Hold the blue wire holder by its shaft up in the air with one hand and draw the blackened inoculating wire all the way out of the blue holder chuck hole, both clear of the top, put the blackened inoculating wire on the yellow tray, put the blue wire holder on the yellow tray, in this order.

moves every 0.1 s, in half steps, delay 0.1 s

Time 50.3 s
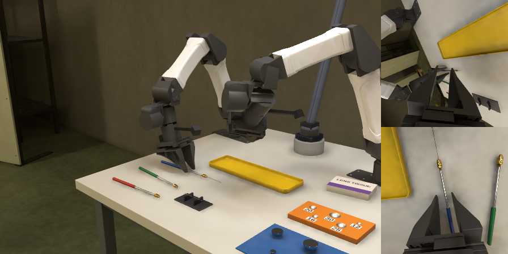C517 R492624552523595479430502429030 L536591533474565572494573432028

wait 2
R502514504500498496470
hold
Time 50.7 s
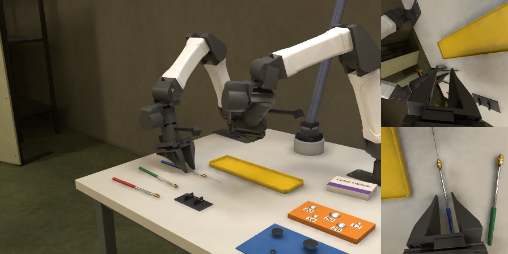C517 R492624552523595479430502429030 L536591533474565572494573432028

R504514503
hold
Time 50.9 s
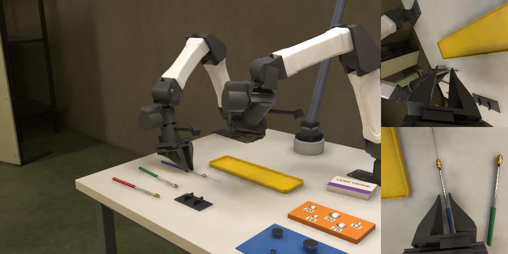C517 R491624552523595479430501429018 L536591533474565572494573432028

hold
hold
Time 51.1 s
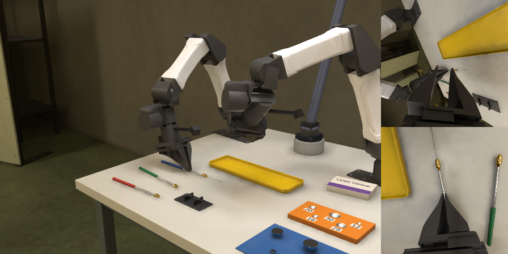C517 R491624552523595479430501428004 L536591533474565572494573432028

R503496501500498500500
R500462496492496506500
